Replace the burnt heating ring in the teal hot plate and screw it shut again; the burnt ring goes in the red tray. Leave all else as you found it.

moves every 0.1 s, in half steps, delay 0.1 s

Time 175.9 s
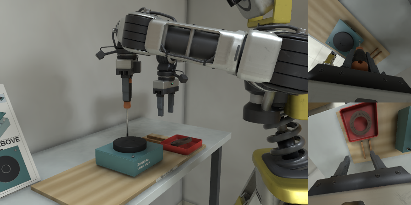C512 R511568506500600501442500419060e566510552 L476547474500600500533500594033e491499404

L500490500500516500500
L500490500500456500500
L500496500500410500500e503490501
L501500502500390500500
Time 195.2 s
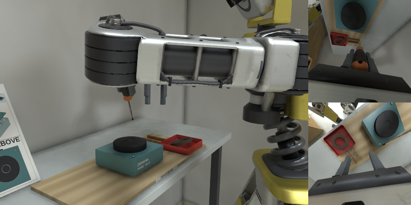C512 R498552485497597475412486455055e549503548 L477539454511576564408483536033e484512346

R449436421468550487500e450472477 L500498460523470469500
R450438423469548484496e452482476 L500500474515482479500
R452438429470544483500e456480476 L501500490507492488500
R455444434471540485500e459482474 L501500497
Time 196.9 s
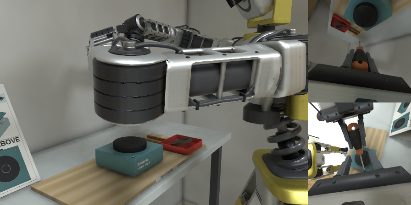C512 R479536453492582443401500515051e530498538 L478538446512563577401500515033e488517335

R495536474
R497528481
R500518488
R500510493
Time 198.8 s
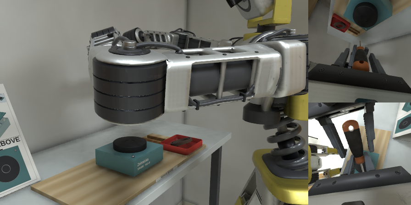C512 R478544447491582443401500515026e526500536 L478538446511563577401500515060e488517335

L499490487
L496478472
L494466457
L492458446500500500506
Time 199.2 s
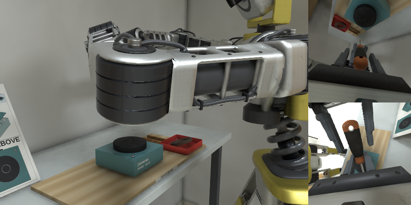C512 R478544447491582443401500515026e526500536 L477533440511563577401500514060e491516330

L491452437
R497504495503498501500 L491454430500502500516
R489512486508492505500 L488462422
R477526472515482509500 L485470414500500500510
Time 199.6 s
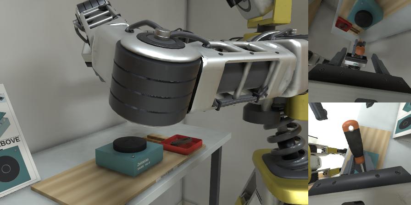C512 R477545446492583445401498512026e524500534 L475524425511563577401500515076e497514321

R467540457523472514500e440484436 L485476410
R459548443529464515500 L484480405500500500510
R453552438531458516500 L486480404e545496459
R453556438532456513500 L486480404499500498511e544492462
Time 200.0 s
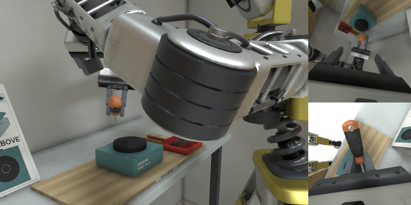C512 R468555434496592462402489484026e509498516 L471519404511562577401500515096e507514310

R451556439532456513500 L484480405e541494467
R450556437533454510500 L487482409500500500503e534496476
R450556437532452506500 L487482413e530494483
R455556441529456505500 L488486429e520494487
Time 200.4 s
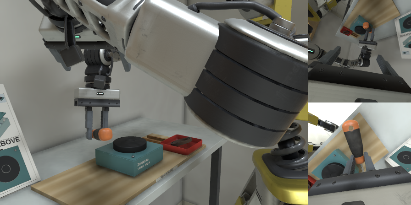C512 R457568420499599484415491448026e498502487 L468514383511562577401500514110e516512304

R458556446525460503500 L491490453
R467556459520468501500 L495494474
R481560474513480501500 L498498489
R489560490506490501500
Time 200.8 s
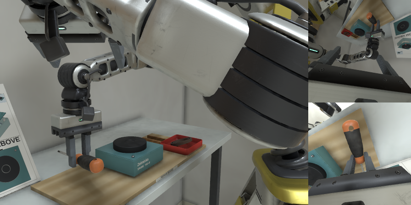C512 R451581411500600500430500428026e499512463 L467513376511562577401500514110e517512303

R496560498
R498554501
R500544500
R500530500
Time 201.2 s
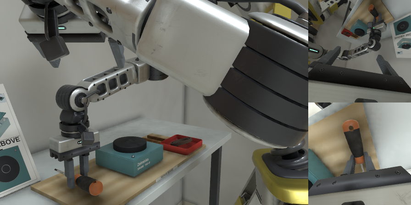C512 R450592411500600500431500427026e500520460 L467513376511563577401500514110e517512303

R500516500
R498508501
hold
R500500500500500500518
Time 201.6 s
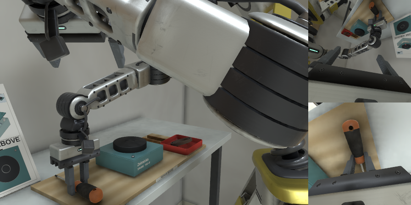C512 R450595411500600500431500427026e500521459 L467513376511563577401500514110e517512303

hold
hold
hold
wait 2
R500490500
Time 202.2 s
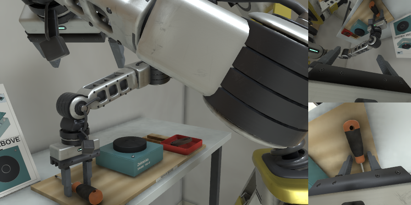C512 R450595411500600500431500427044e500521459 L467513376511563577401500514110e517512303

R500476500
R500452500
R501432502500500500504
R504416502
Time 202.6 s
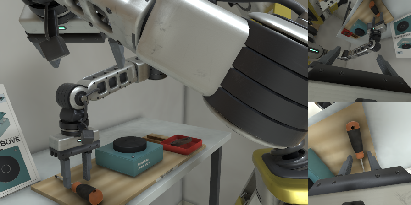C512 R450585411500600500431500427049e499515462 L467513376511563577401500514110e517512303

R510408501500500500509
R524412504
R540422510502500499508
R553432516
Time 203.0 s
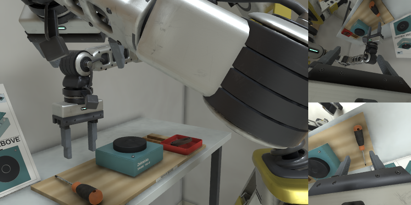C512 R455566412500600500431500427065e498502469 L467513376511562577401500514110e517512303

R562440515499500498504
R565444516
R559450514
R545462511
